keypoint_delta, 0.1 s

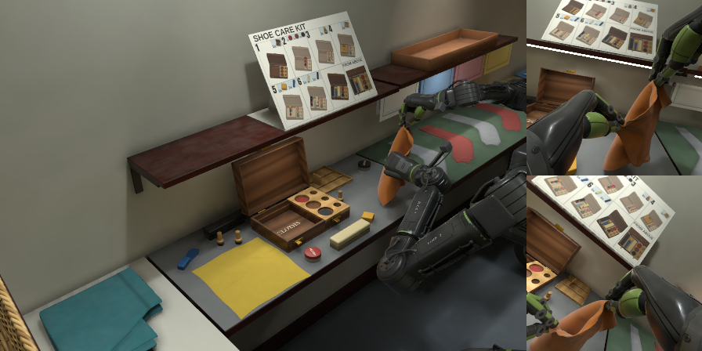R 415 623 1430, -33 89 31, -64 -45 62, 0, tips 15 37 126, 23 49 125, 7 47 125, -10 43 56, -22 42 51. L 383 727 1355, 13 52 85, 83 41 -38, 0, tips 14 -43 126, 26 -47 125, 6 -49 126, -10 -43 56, -22 -42 51. Base. Camera 913, -3 48 88, 100 6 0

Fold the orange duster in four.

R507502510493497504493496503t501522492i497491497m498492496r500500500l500500500 L494479511487516490489513492t504472488i494510495m499513493r500500500l501500501 B500500500
